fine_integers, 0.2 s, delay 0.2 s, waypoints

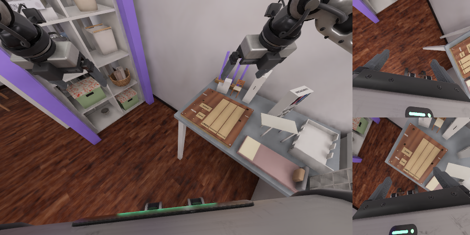R 434 -251 318, 35 0 -94, 0 -100 0, 110. L 434 250 318, 35 0 -94, 0 -100 0, 110. Base. Head -5 53. Camera 111 -7 540, 60 -5 -80, -9 -100 0
43377,-25123,31812,-30883,-18,-5504,11000,43428,25023,31761,30919,-27,5550,11000,0,0,0,-883,9258

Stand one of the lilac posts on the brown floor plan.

43634,-25069,31673,-30892,-32,-5443,11000,43586,25109,31639,30799,-11,5461,11000,9604,5,13,-864,9254
